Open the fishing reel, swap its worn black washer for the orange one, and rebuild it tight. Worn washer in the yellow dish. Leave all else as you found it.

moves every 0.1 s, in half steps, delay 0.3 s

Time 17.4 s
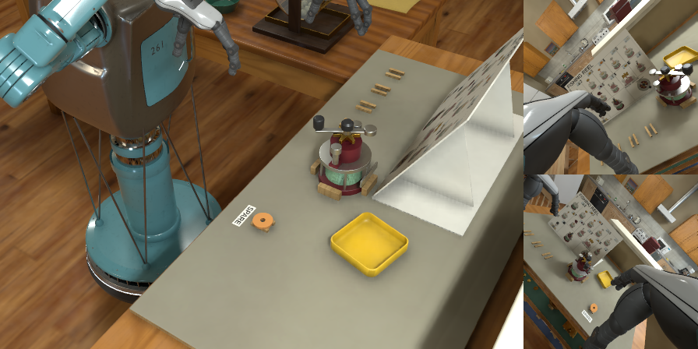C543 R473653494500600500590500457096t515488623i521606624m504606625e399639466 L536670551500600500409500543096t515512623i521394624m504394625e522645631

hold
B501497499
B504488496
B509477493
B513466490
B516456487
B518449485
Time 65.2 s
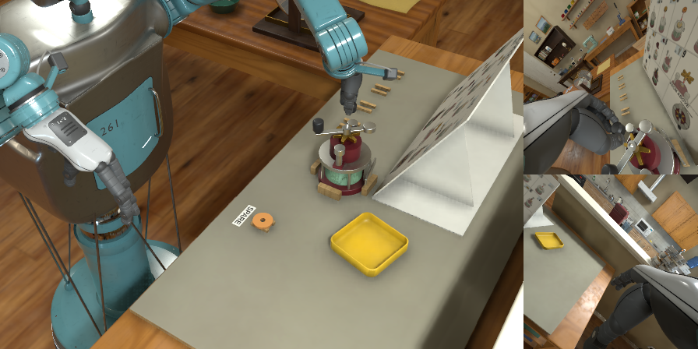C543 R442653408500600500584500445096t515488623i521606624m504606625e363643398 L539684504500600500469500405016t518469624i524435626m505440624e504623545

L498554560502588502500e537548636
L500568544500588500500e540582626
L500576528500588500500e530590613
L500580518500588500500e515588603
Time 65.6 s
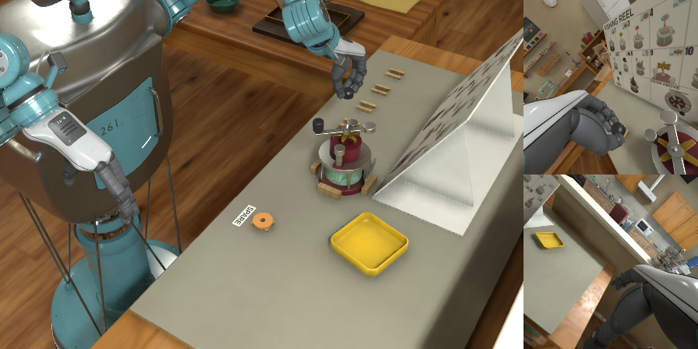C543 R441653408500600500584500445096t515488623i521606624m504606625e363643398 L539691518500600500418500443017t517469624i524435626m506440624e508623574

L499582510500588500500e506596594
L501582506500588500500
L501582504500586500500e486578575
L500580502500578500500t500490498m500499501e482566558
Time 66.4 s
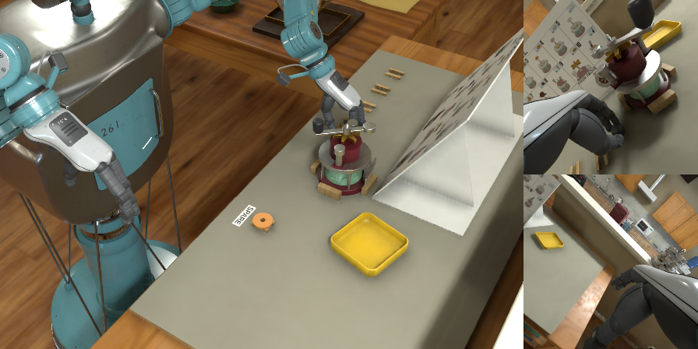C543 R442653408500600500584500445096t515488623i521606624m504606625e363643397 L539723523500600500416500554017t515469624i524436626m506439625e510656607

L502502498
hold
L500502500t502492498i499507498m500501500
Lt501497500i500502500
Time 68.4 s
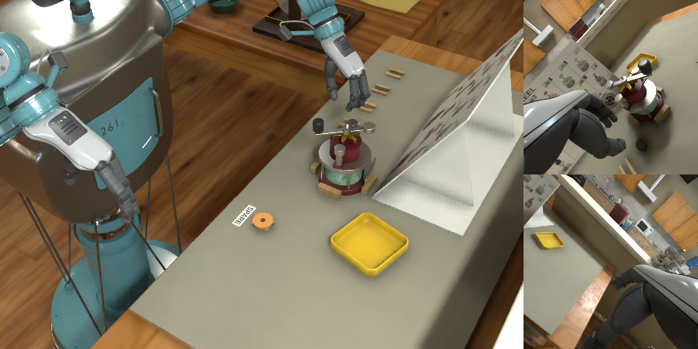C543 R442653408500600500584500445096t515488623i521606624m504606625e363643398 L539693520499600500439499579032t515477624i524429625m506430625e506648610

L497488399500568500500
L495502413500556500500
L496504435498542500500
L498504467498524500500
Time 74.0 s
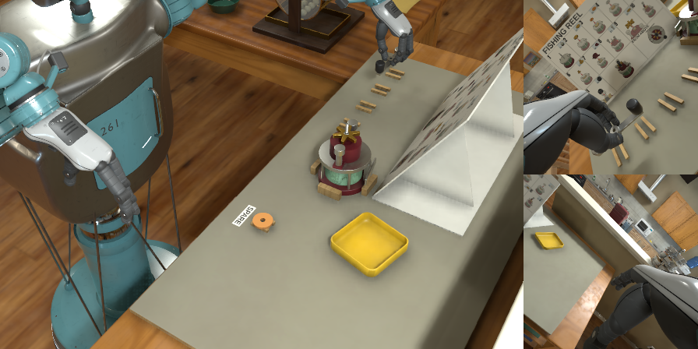C543 R442653408500600500584500445096t515488623i521606624m504606625e363643398 L573716579499600500419500558011t516467624i524440625m506441625e492666628

hold
hold
L500500500500498500500t500495499i500502500m500503499
Lt500498500i500501500m500501500
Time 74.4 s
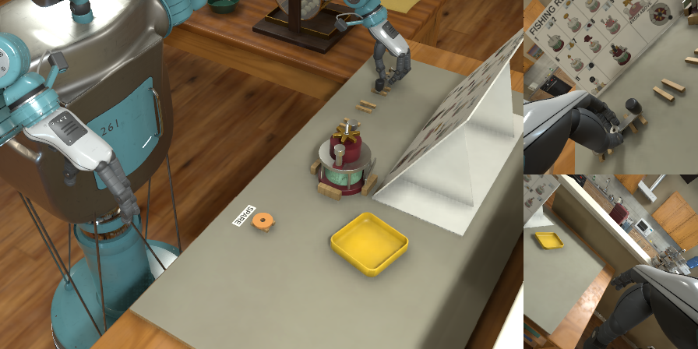C543 R442653408500600500584500445096t515488623i521606624m504606625e363643398 L573724579500600500417500555011t516467624i524441625m506441625e492666628

Lt500501500i500499500m500499500
L500498500t500501500i500498500m500499500
L500488500t500502500i500498500m500498500
L500472500t500502500i500497500m500497500
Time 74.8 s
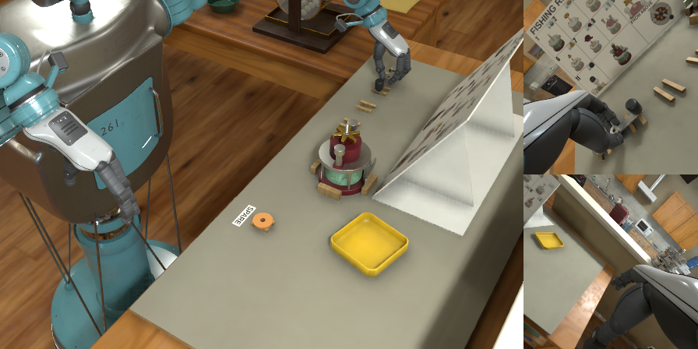C543 R442653408500600500584500445096t515488623i521606624m504606625e363643398 L573724579500600500416500555013t515468625i524440625m506440626e492666628

L500456500t500504500i500496500m500496500
L500452500t500503500m500496500
L500468500
Li500499500
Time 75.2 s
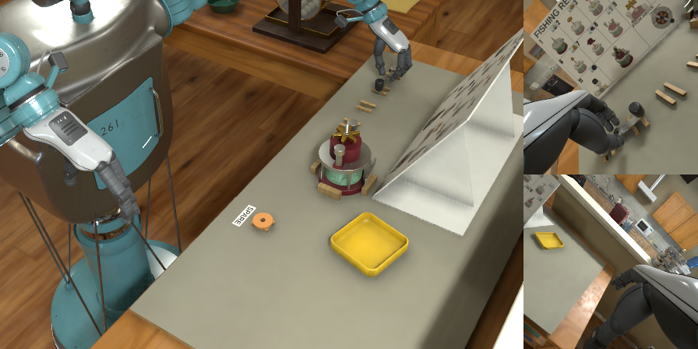C543 R442653408500600500584500445096t515488623i521606624m504606625e363643398 L573719579500600500416500555019t515471625i524437625m506437626e491666629

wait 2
Lt500501500i500497501m500500499
Lt500509501i499488502m499509493
Lt500523502i497474502m499519477
Lt500533499i495467499m500520462
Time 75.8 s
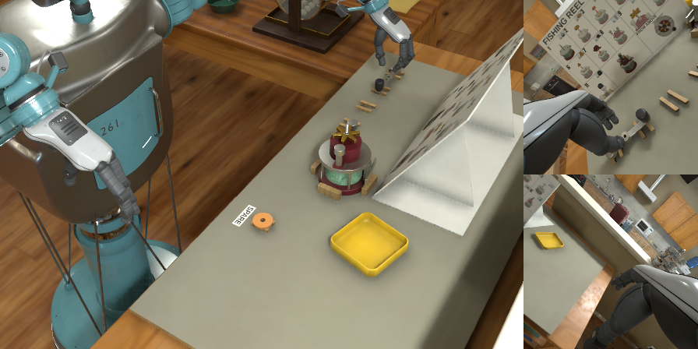C543 R442653408500600500584500445096t515488623i521606624m504606625e363643398 L573715579500600500416500555023t515472625i524435625m506435626e491665629

Lt500531497i493472496m501511464
Li494485496m501504475
hold
Lm500501494
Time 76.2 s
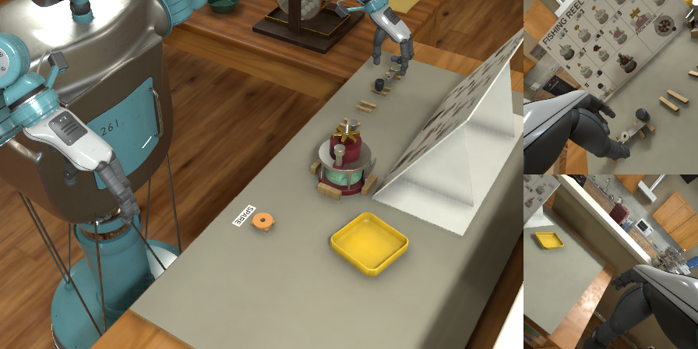C543 R442653408500600500584500445096t515488623i521606624m504606625e363643398 L573715579500600500416500555054t515498626i520404627m506456594e491665629

Lm500499496
L500484500t500491501i500505501
L500454498t500485501i500511501
L495426489t500485501i500512501
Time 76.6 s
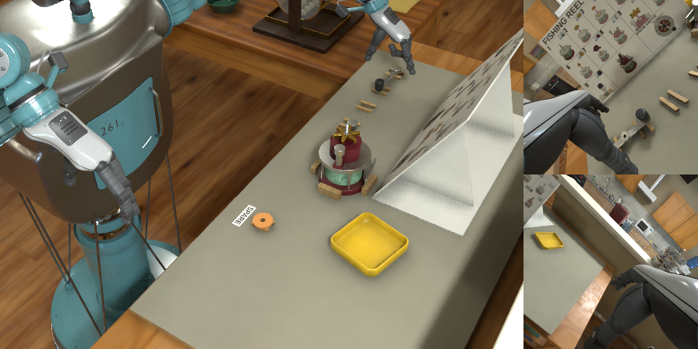C543 R442653408500600500584500445096t515488623i521606624m504606625e363643398 L573715579500600500416500555071t515512623i515395624m506457576e491665629

L487408474500498500500t500488500i500512500
L480410453500496500500t500488500i500513500
L471422432500494500500t500486500i500513500
L462444416500494500500t500494500
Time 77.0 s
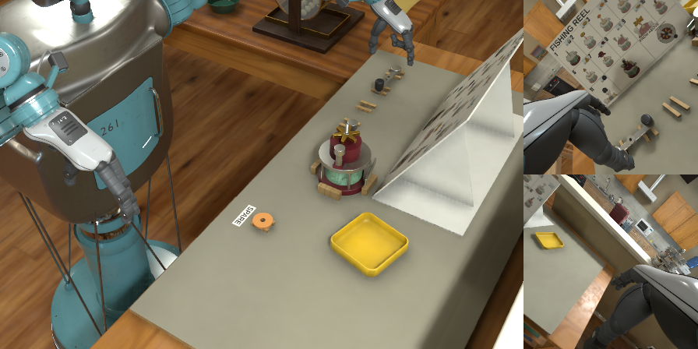C543 R442653408500600500584500445096t515488623i521606624m504606625e363643398 L573704577500600500416500554051t515497624i516407625m506456574e492664628

L458464406500494500500t500496500i500504500m500500499
L456480402500494502500t500501500m500501500
Re502500500 L455492399500494502500t500498500i500504500e531470464
L455498399500494500500t500501500i500501500
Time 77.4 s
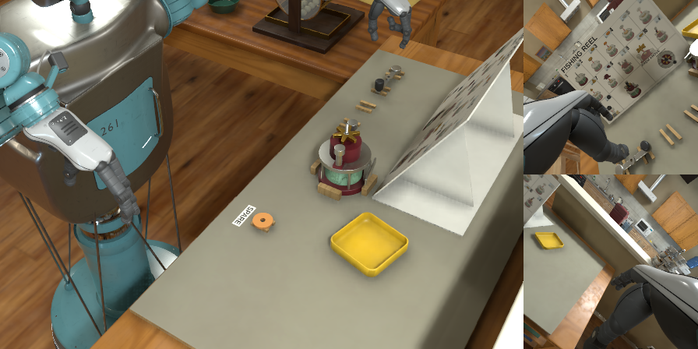C543 R442653408500600500584500445096t515488623i521606624m504606625e363643398 L566689562501600500414500551032t515485624i516420625m506456574e497660624

L455498399500494500500t500496500i500504500m500500499
L455502399500494500500t500498500i500502500m500499500
L455502397498494500500t500497500
L453500397498494502500t500494499i500506499m500500498e536466426
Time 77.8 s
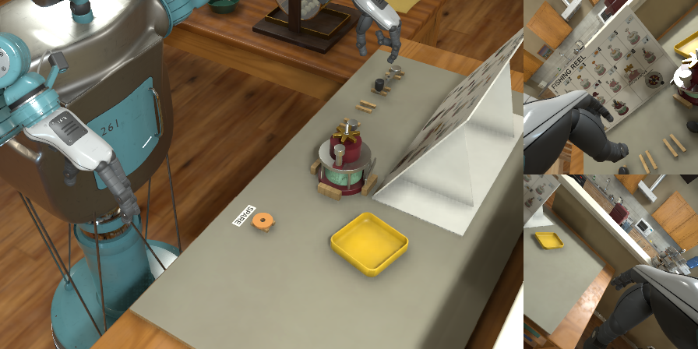C543 R442653408500600500584500445096t515488623i521606624m504606625e363643397 L557687541500600501412500547030t515485625i516423625m506457574e504654615

L455500399500494502500t500498500i500501500m500501500e533462418
L455500399500494500500t500501500i500499500m500500501e528460409
L455500399500494500500
L459502410500494500500
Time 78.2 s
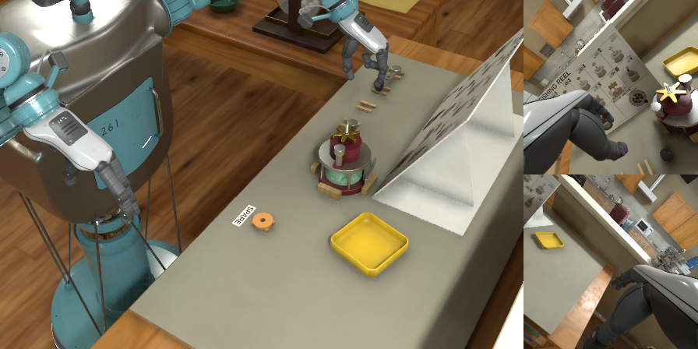C543 R442653408500600500584500445096t515488623i521606624m504606625e363643397 L547687519500600500410500543023t515480624i516427625m506456573e512647599

L467506429
L480506455498498500500
L492504481
hold
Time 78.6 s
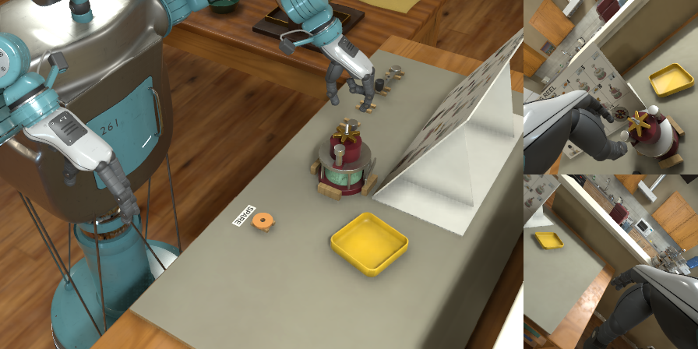C543 R442653408500600500584500445096t515488623i521606624m504606625e363643397 L538688499500600501408499539026t515482624i516425625m506456575e516641581

L500500500
hold
hold
hold
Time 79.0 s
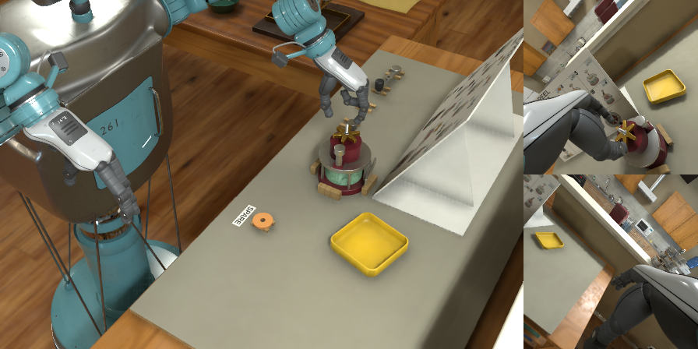C543 R442653408500600500584500445096t515488623i521606624m504606625e363643398 L536688495500600500408500538026t515482624i516425625m506456575e517641579

hold
L502514500
L502528500
L502540500
L500542500
L500532500
L500520502e502502502
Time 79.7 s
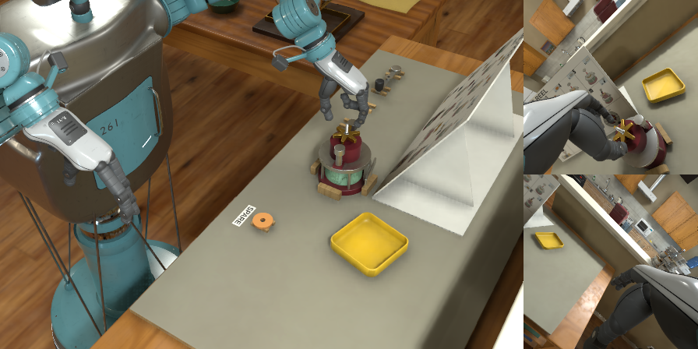C543 R442653408500600500584500445096t515488623i521606624m504606625e363643397 L537692495500600500408500538026t515482624i516425625m506456575e517644579

L500508514i499500500
L500502528
L493500535
L484500532
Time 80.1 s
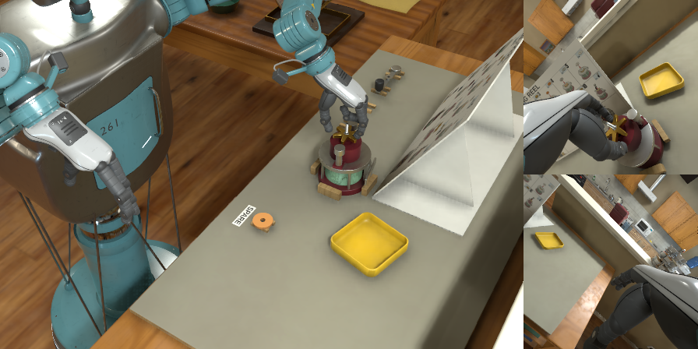C543 R442653408500600500584500445096t515488623i521606624m504606625e363643397 L537698495500600500408500538027t515482624i516424625m506456575e518645579

L473498521i500503500
L466498510
L466500498
L467500488i500504500
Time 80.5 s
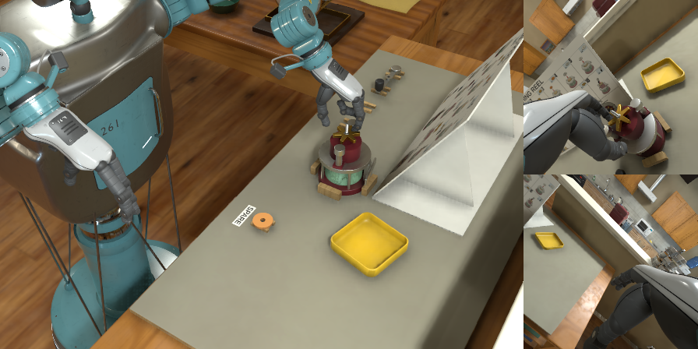C543 R442653408500600500584500445096t515488623i521606624m504606625e363643397 L534698502500600500408500538028t515482624i515423625m506456575e517646585

L475500477
L484500468e503488464
L494500465i501503500
L506500467i501501500
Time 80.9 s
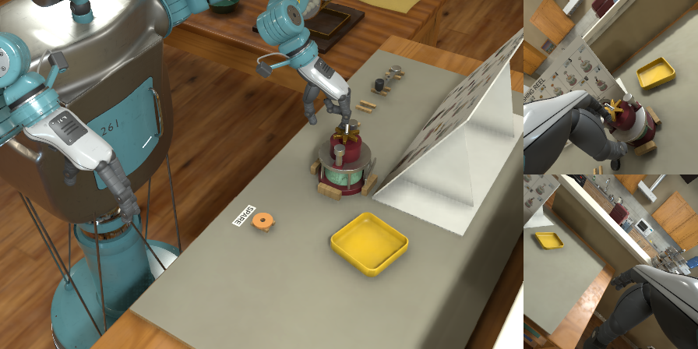C543 R442653408500600500584500445096t515488623i521606624m504606625e363643397 L528698501500600500407500538027t515482624i514424625m506456575e517645582

L518500472i501499500
L527500477
L534500490i500496500
L536500503i500495501
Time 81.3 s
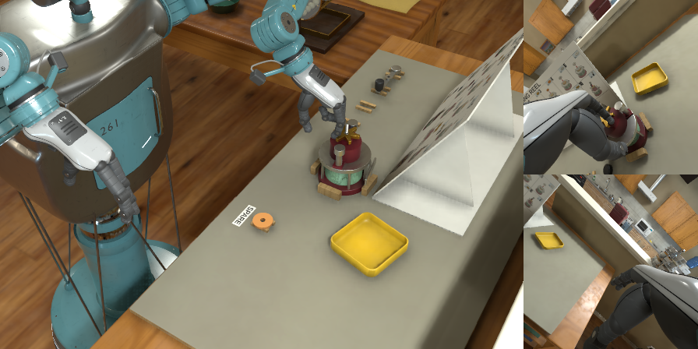C543 R441653408500600500584500445096t515488623i521606624m504606625e363643397 L527698494500600500407500538025t515482624i515429625m506456574e518644576

L534502517i499494501
L529502526i498494501
L518502533
L505500537
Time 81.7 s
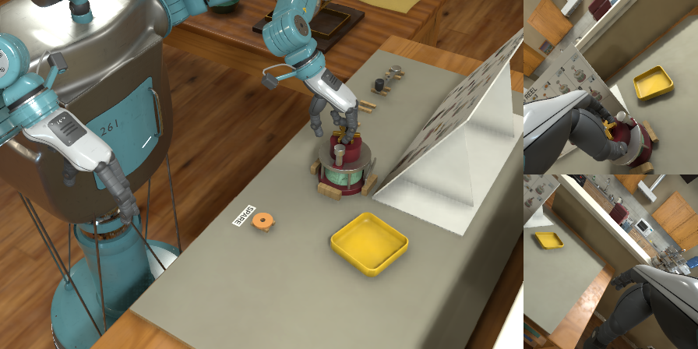C543 R441653408500600500584500445096t515488623i521606624m504606625e363643397 L534697492500600500408500538026t515482624i517427626m506456575e518645576

L493500535i499500499e496498534
L484500530i499502499e492496529
L473500521e495496520
L468500510i500504499e497496506
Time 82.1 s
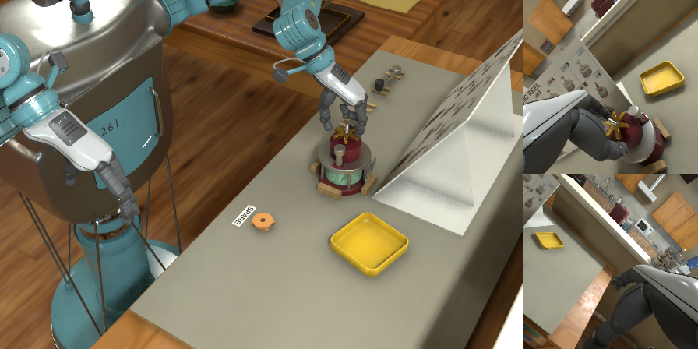C543 R442653408500600500584500445096t515488623i521606624m504606625e363643398 L536698499500600500408500538029t515482624i515421626m506456575e517646583

L466498498i501505500
L467500488i501505500
L473498476i501505500
L482500467
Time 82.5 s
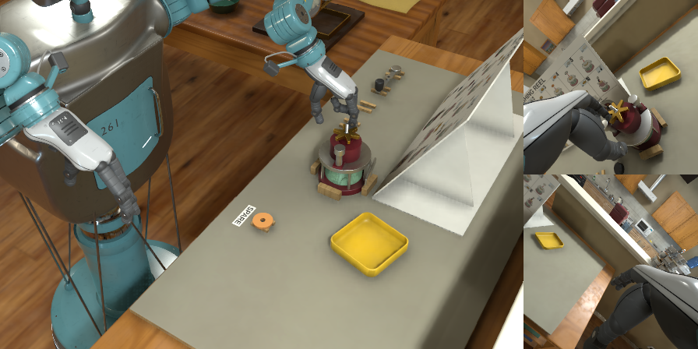C543 R442653408500600500584500445096t515488623i521606624m504606625e363643397 L531698503500600500407500538028t515482624i514422625m506456575e516645585

L496500465i501503500
L506500467i501501500
L518500472
L527500479i500498500
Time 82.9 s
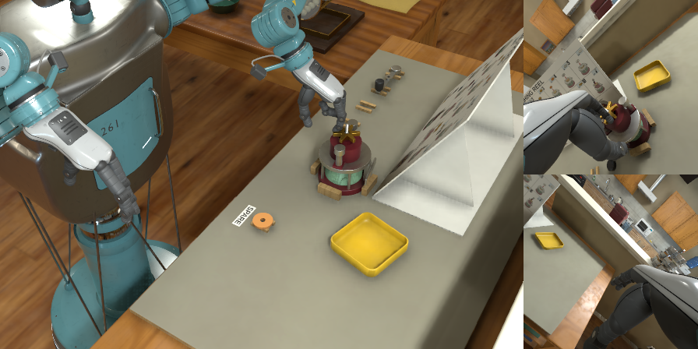C543 R442653408500600500584500445096t515488623i521606624m504606625e363643397 L526697498500600500407500538026t515482624i515427625m506456574e517644578

L534500490i500496500
L536502501
L534502515i499493501
L529502528i498494501e498502528
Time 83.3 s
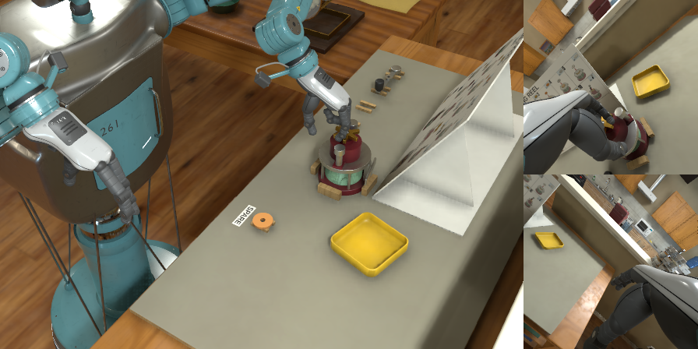C543 R441653408500600500584500445096t515488623i521606624m504606625e363643397 L530697492500600500408500538024t515482624i516430625m506456575e518644575

L518500535e494496533
L506500535i499498500e495500536
L494500533
L484500530i499501500
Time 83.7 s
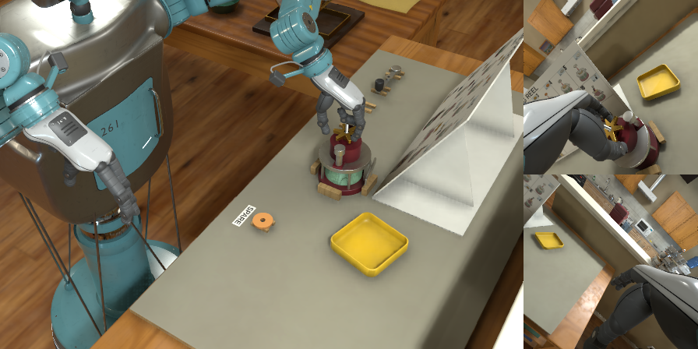C543 R442653408500600500584500445096t515488623i521606624m504606625e363643397 L536697495500600500408500538027t515482624i515423626m506456575e517645579

L473498523i499503500
L466500512i500504500
L466500498i501505500
L470500486i501506500
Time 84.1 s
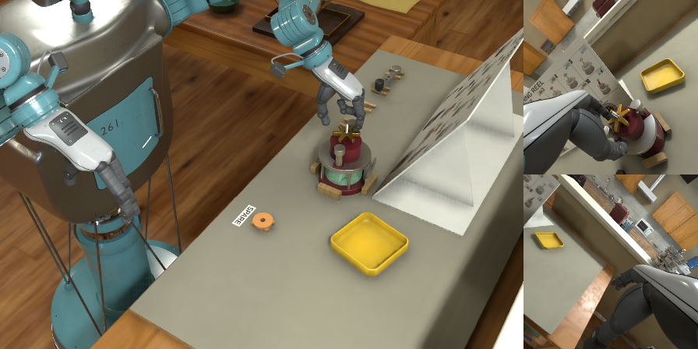C543 R442653408500600500584500445096t515488623i521606624m504606625e363643397 L534697502500600500408500538029t515482624i514420626m506456575e517646585

L475500477i501506500
L482500467
L494500465
L507500465
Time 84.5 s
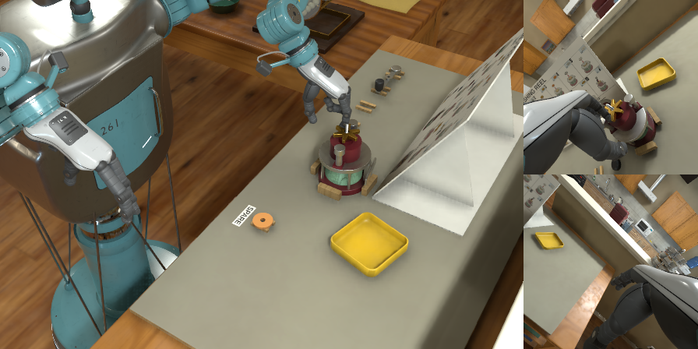C543 R442653408500600500584500445096t515488623i521606624m504606625e363643397 L528697501500600500407500538027t515482624i514424626m506456575e517645582

L518500470i501500499e501494478
L527500479i501498499
L533500492i500496500
L536500503i499494501
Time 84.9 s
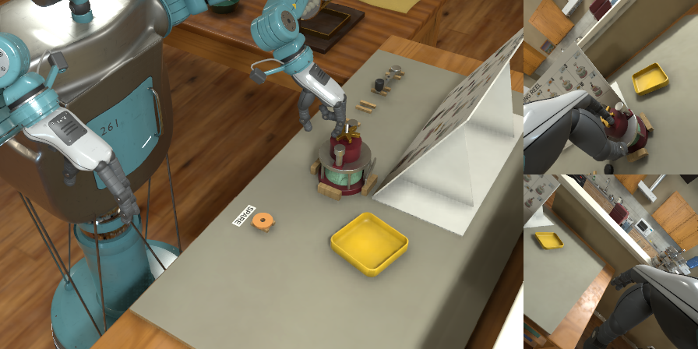C543 R441653408500600500584500445096t515488623i521606624m504606625e363643397 L527697494500600500407500538025t515482624i515429625m506456575e518644576

L534502515i499493501
L529502524i499494501
L516500518i499496500
L505500509
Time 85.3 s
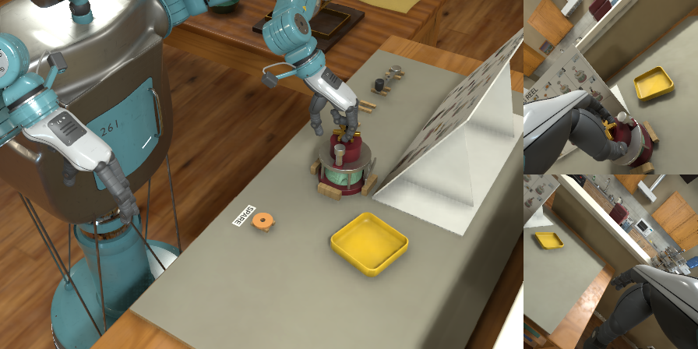C543 R441653408500600500584500445096t515488623i521606624m504606625e363643397 L534697492500600500408500538026t515482624i516427625m506456575e518644576

Li499499500
Li499500500
Li499501500
Li499502500
